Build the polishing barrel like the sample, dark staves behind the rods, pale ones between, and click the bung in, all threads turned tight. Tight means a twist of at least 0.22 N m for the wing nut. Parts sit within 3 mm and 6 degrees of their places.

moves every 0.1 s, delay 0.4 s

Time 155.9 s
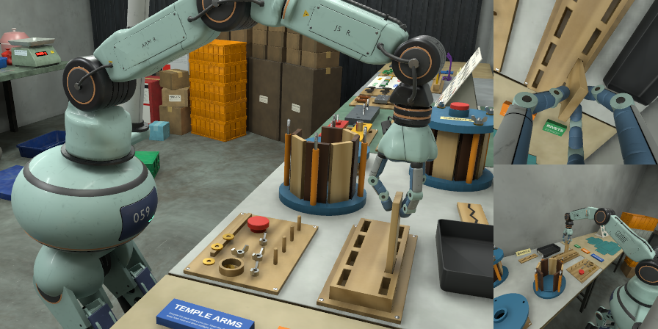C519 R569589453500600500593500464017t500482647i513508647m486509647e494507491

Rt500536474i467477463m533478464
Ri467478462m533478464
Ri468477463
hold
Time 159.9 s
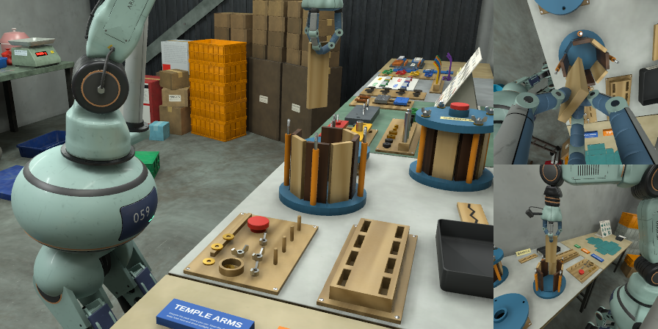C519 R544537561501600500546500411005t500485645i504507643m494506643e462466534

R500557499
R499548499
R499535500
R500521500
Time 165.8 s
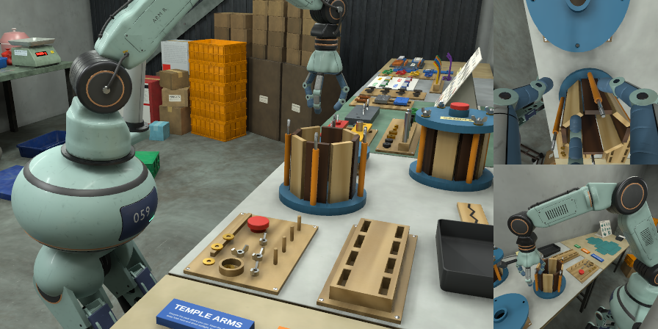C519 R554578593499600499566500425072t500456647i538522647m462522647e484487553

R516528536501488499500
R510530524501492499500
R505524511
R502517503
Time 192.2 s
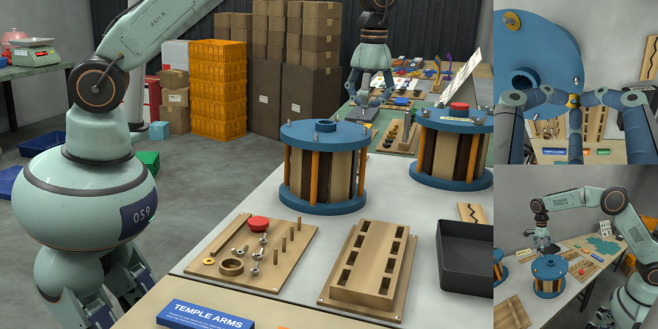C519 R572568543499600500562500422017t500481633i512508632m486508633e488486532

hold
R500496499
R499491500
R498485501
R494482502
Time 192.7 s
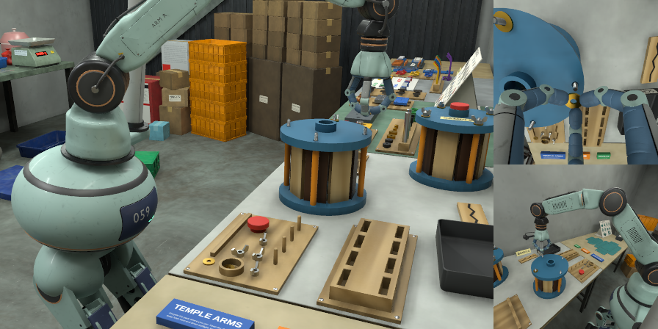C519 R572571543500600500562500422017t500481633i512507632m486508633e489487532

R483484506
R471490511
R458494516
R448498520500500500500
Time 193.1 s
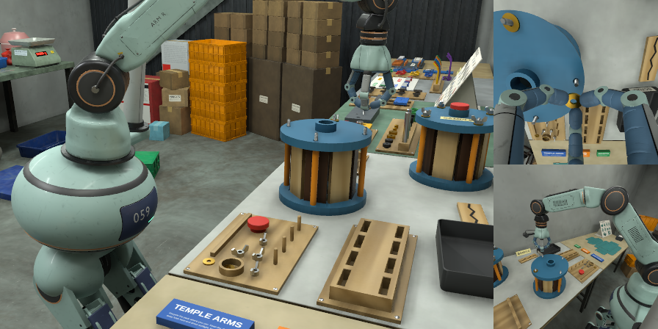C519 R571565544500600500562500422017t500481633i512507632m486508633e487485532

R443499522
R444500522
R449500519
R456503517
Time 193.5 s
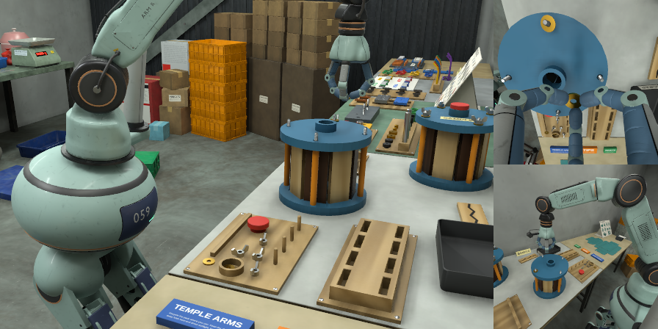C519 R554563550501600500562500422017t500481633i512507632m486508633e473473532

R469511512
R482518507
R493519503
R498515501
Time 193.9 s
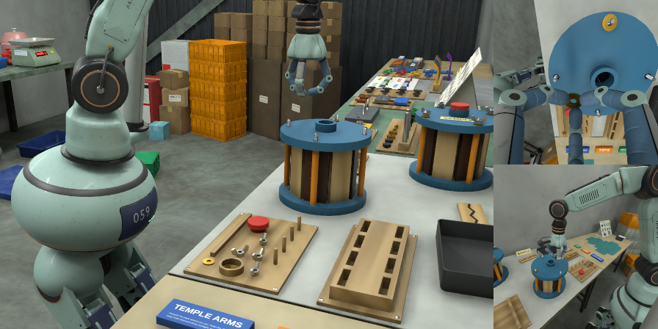C519 R532563559501600500562499422017t500481633i512507632m486508633e458465532

R500508500
Ri492493494m512491490
R500500500
hold
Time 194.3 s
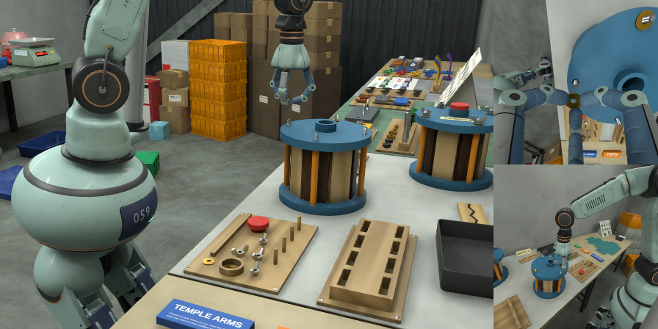C519 R527570560500600500562500422017t500481633i512507632m486508633e457464532

R500501500
R502506499501500504500
R504512498501500507500
R504515499500500506500
R501515500
R499512500
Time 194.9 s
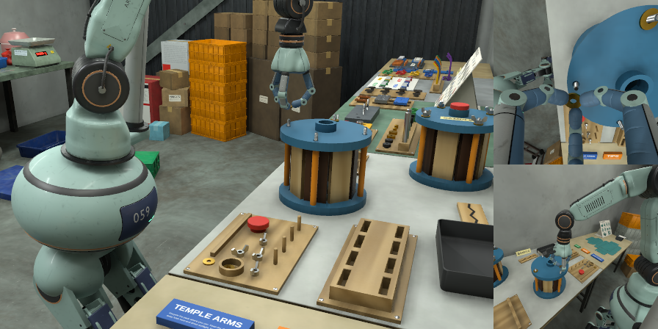C519 R527572560499600500562501422017t500481633i512507633m486508633e459465533

R499509500
R500509500
R501509500
R500508500
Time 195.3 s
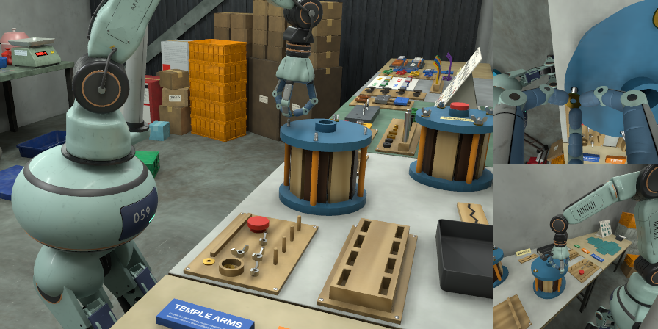C519 R528577560492600501562505422017t500481633i512507633m486508633e464468534

R500507500
R500505500
hold
hold
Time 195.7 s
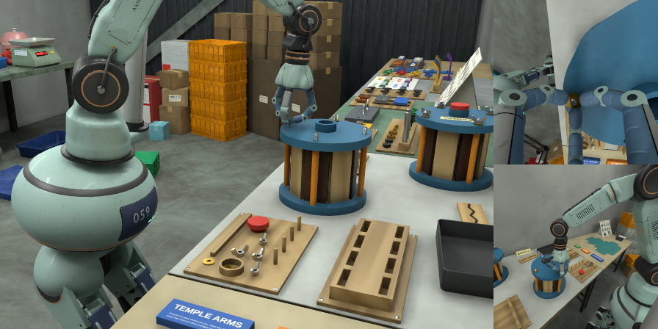C519 R528582560492600501562505422017t500481633i512507633m486508633e467469535

Rt500507496i494494496m510493493
Rt500502499i498498499m503498498
Rt500499500i501501500m499501500
Rt500497500i503502500m497502500
Rt500494500i505503500m495503500
Ri509505500m493504500
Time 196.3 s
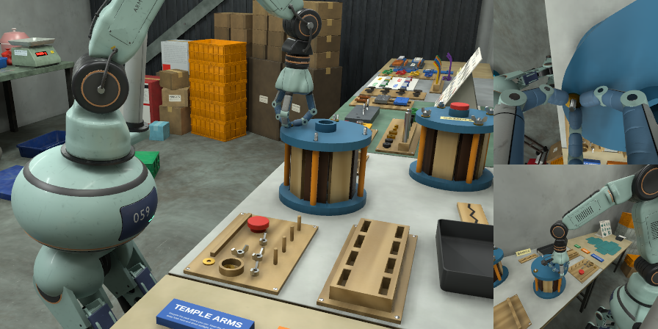C519 R528583560493600501562505422017t500481633i512507633m486508633e467470535

Ri509505500
Rt500499499i508505500m497502499
Ri506503500
Ri504502501
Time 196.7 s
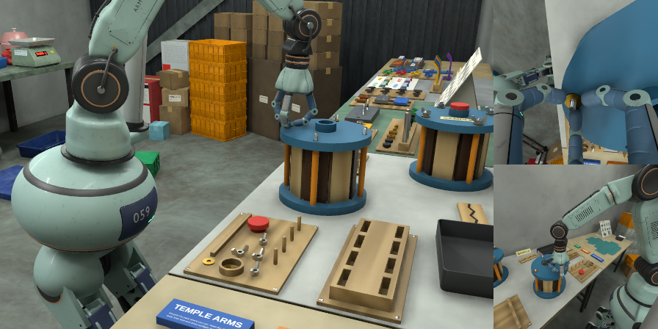C519 R528583560493600501562505422027t500476633i516510632m481511633e467470535

R500500500
hold
Rt500501500i500500501
hold
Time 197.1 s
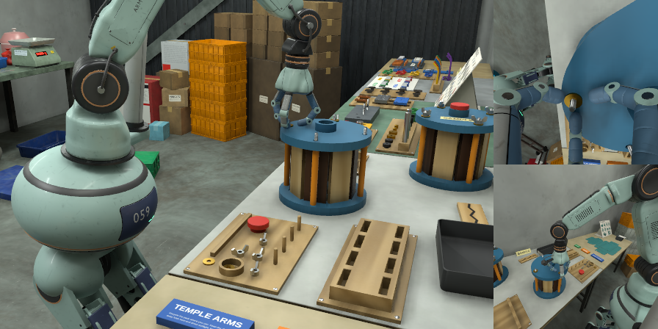C519 R528583560493600501562505422036t500475632i524514632m478512632e467470535

Ri499499502
R500499500i499499502
R500493499i498499501
R499485498i498499501
R496476491501499500500i498499499
R491474481501497499500
R484487466500495499500t500502499i495498497m504498498
R478504455500493500500t500499500i499500499m501500500
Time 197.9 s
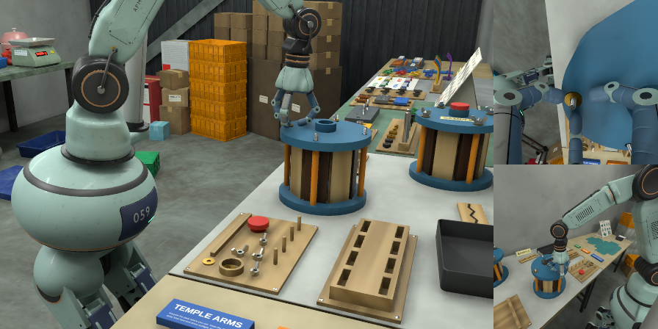C519 R528582560493600501562505422035t500476632i523513634m478512632e467469535

R475516447500492499500t500502499i496497498m504498498
R474522444500491499500t500505497i493495496m507496496
R474523444500491499500t500508496i490494494m510494494
R473524444500492499500t500499502i503502502m497501502
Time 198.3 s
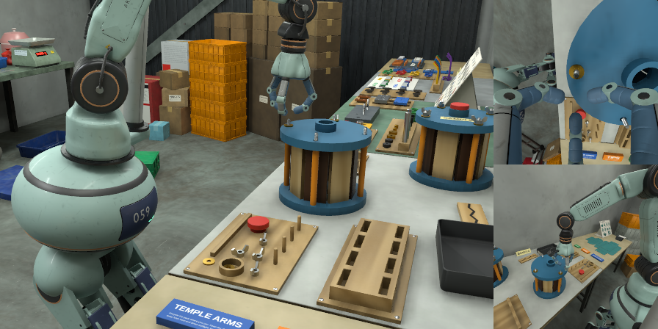C519 R524573552494600501565505424032t500476632i521512632m479512632e458465530

R473524444500492499500
R473525443499491499500
R474524444499491499500m497502502
R474524444499491499500
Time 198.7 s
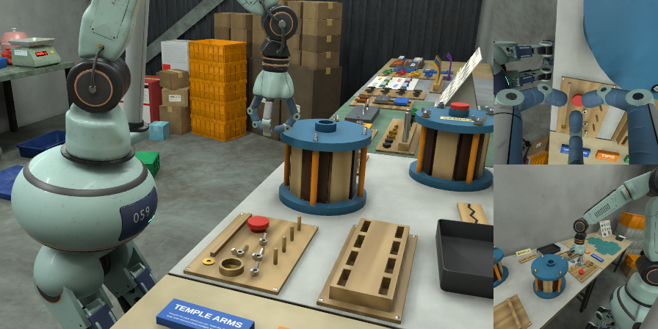C519 R513582528495600501574505433018t500481629i513507628m486508628e451462523

R473525443499491498500
R474525444499492498500
R474525443499492499500
R475525445499492499500
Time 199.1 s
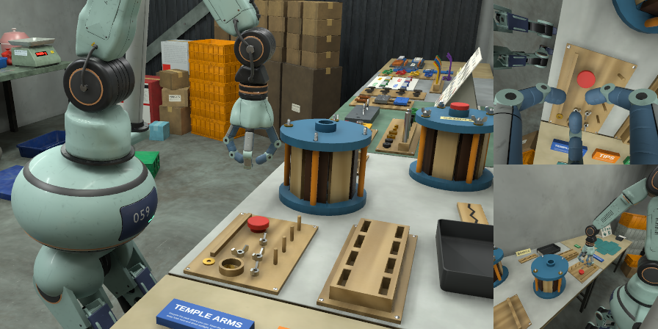C519 R500594501497600501583503445029t500477633i519511632m480511632e452463515

R480526456499493499500
R486528470499495500500
R493526484
R498520494
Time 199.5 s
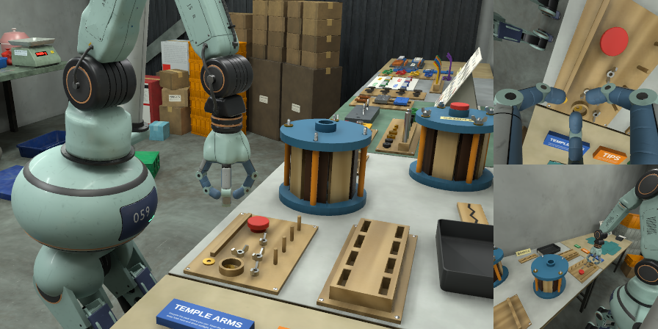C519 R489604477500600501590501456030t500477633i520511632m480511633e456468503

R500511499
hold
hold
hold
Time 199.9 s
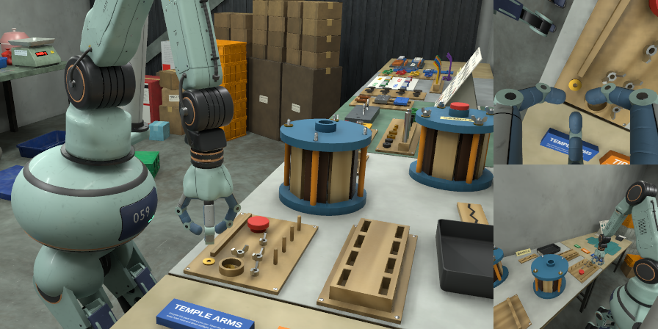C519 R484615465500600501592500461030t500477633i520511632m480511633e461474493

R501504499500497500500
R501510499500493500500
R501516498500492500500
R501520498500494499500t500506500i496498500m504498500
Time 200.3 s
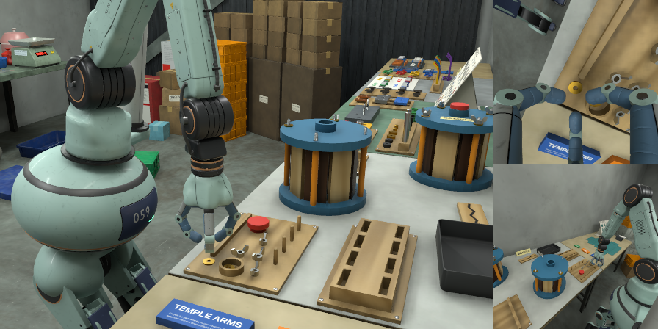C519 R484617465500600500592500461030t500477633i520511632m480511633e462475492

R501519499500497499500
R500513500t500505500i496498500m504497500
R500507501t500504500i496498500m504497500
Rt500503500i496498500m504497500
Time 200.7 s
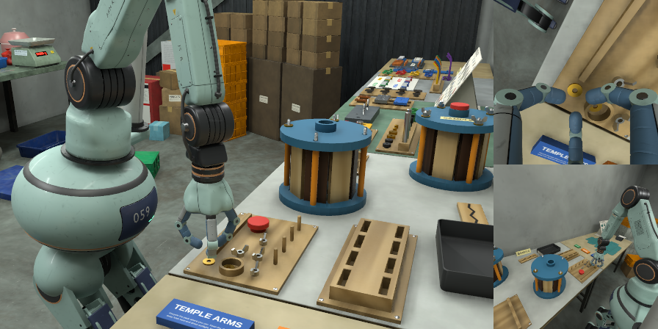C519 R484622465500600500595500469030t500477633i520511632m480511633e466479488

Rt500502501i496498500m505498500
R500501500t500502501i501500500m505498500
Rt500503501i500500499m501500499
Rt500499501i498499499m502499499
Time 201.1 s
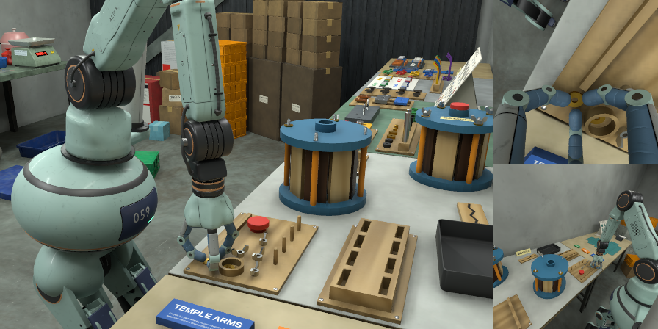C519 R484627464501600500596499471018t500485632i515509632m484509633e468481486

R500501500t500500499i493496496m505497496
R500497500m506497496
R500492500t500502499i492496496m507497496
R501484501t500502499m505497497
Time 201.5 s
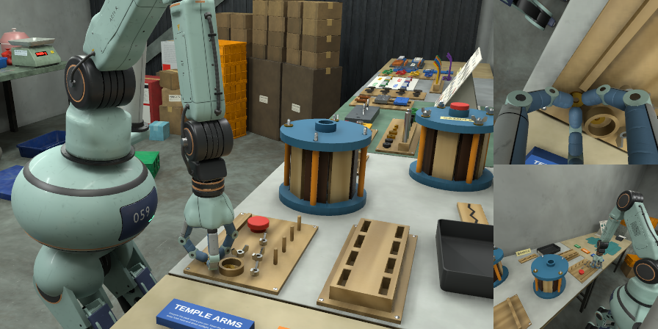C519 R484627464501600500596499471013t500488631i515509633m488507633e468481486

R503477503t500503499i496498498m504498498
R511472511t500502502i499500503m501500503
R521468519i499500503
R532469528t500503502i498499503m502499503
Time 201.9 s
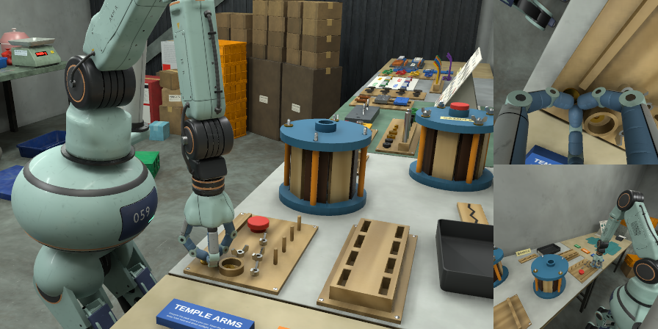C519 R485624465501600500596499471003t500489630i508505629m493504629e466479488

R526480523500500501500t500504501i496498501m503498501
R512493510t500501499i499499499m501499499
Rt500503498i496498497m504497497
Rt500504497i495497496
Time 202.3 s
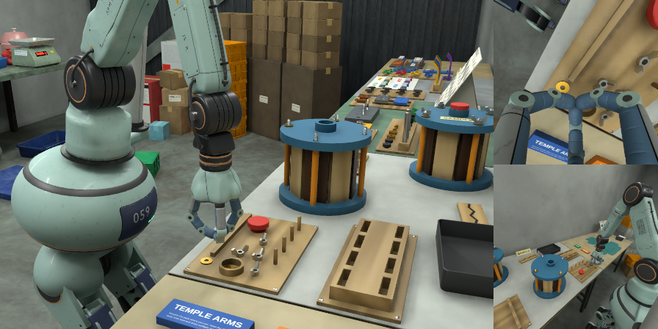C519 R491612470501600500596499471001t500491632i508505632m493504632e462471500

Rt500504498m505497497
hold
R499501499500502500500t500502499i497499498m503498498
R497502498500505500500t500495499i504502499m496503499
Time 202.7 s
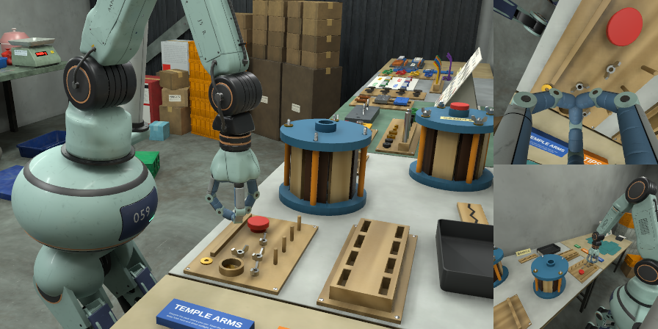C519 R496608475500600500596500471000t500492633i507504633m494504633e462471502

R492504496500510500500t500487499i511507499m488507499
R487507492500518500500t500484501i514508500m485508500
R484510489500524500500t500489500
R481512488500528500500
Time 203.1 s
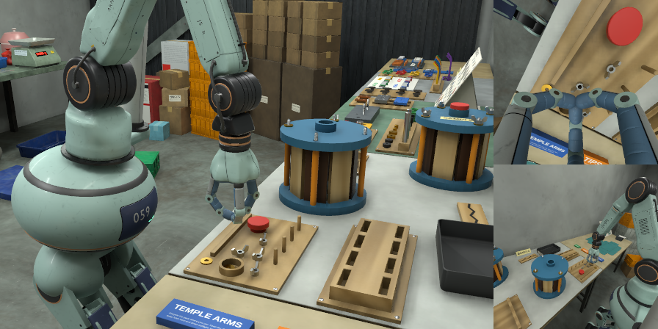C519 R496609475500600500595500469000t500492633i507504633m494504633e462471501

R480512489500528501500
R482511489499525501500
R486509491499520500500
R490506494500514500500
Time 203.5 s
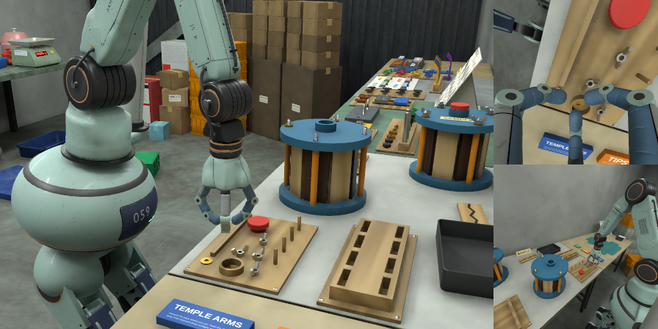C519 R490612471500600500582500443031t500476633i520512633m480511633e462472497

R494503497500507500500
R498501499500503500500
hold
hold
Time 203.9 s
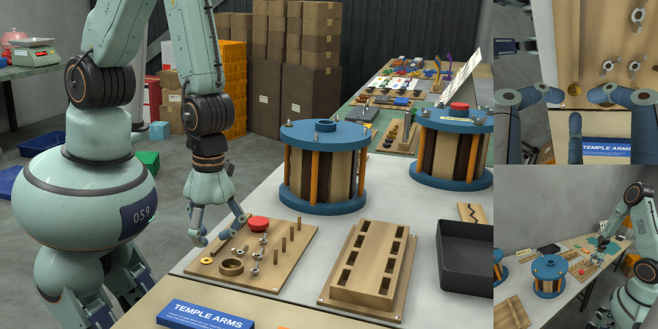C519 R484616467500600500560500420033t500476633i521512633m479512633e462474493

R501501500499495500500t500498500i501501500m499501500
R501503499499489500500
R502505498500480500500
R502507498500472500500
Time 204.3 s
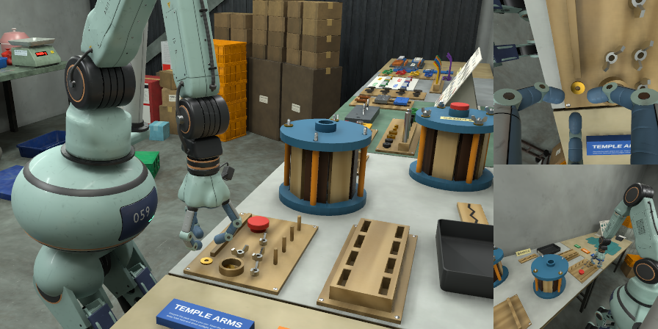C519 R482617466500600500554500416033t500476633i521512633m479512633e461474492

R502507498500471500500
R502508498500473500500
R502512499500482500500
R501515499500491500500
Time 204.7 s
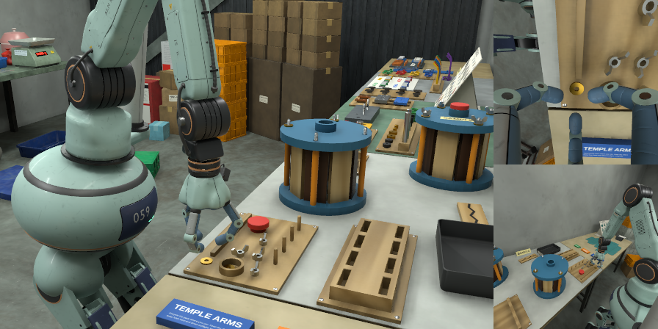C519 R483618466500600500568500426036t500474633i522513633m478513633e462475492

R500515500
R500512500
R500507500
Rt500506500i495497499m505497499
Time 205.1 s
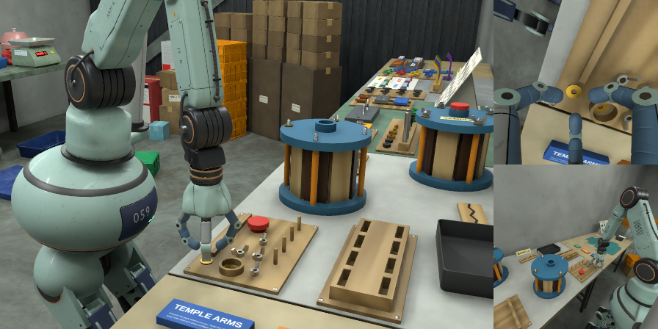C519 R483623465500600500590500457036t500474633i522513633m478513633e466479488

Rm505498500
Rm505498500
Rt500503500i496498500m504498500
Rt500503500i496498500m504498500
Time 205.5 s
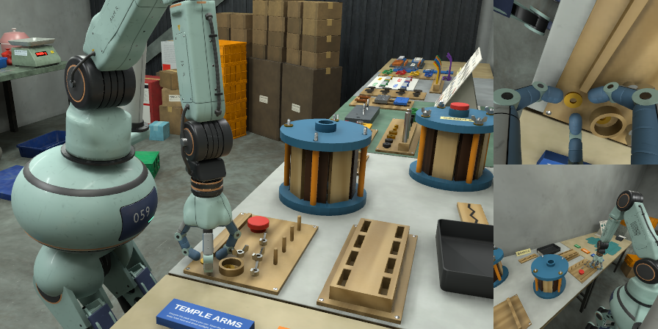C519 R483627465500600499591500458036t500474633i522513633m478512633e468481486

Rt500503500i496498500m504497500
Rt500504500i496498500m504498500
Rt500499500i500500501m504498500
Rt500502499i497498498m503498498
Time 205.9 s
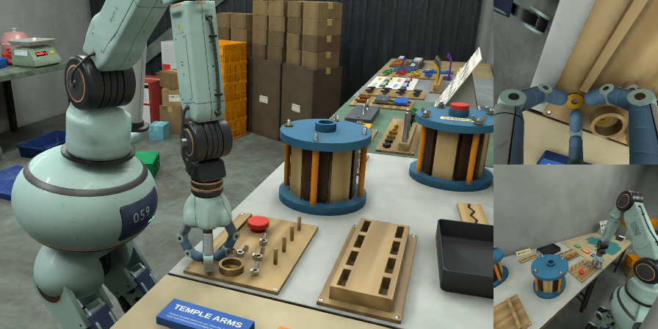C519 R483627465500600499591500458023t500480633i517510632m484510632e468482486

Rt500502498i496497497m504498497
hold
hold
R500496500t500503498i495497497m504498497
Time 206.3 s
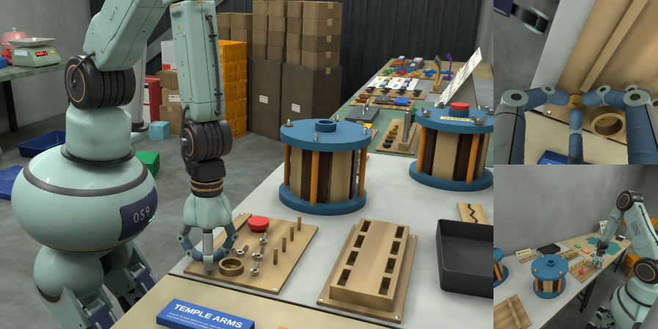C519 R483627465500600499591500458018t500482633i515509633m486508633e468481486

R500491500m505498497
R501484501t500504497i494497496m506497496
R504478503t500505497i493496495
R512472510i492496495m507497495
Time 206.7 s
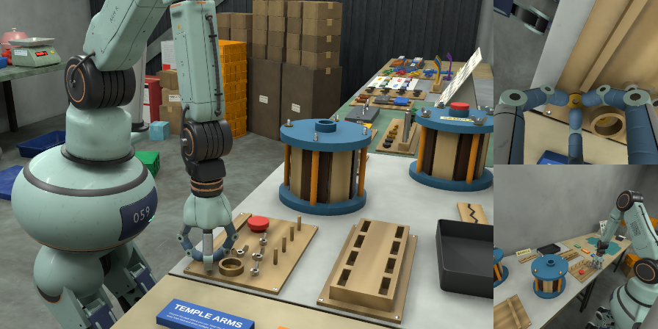C519 R483627465500600499591500458018t500482632i515508632m486508632e468481486

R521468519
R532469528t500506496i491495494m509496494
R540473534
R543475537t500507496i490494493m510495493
